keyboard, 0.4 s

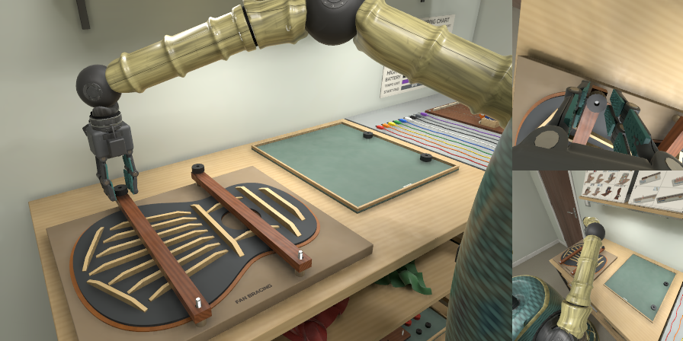R -321 420 776, 0 100 0, 80 0 59, 38. Base. Camera 501, -1 45 90, 100 2 0

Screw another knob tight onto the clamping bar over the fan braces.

> q47 l1
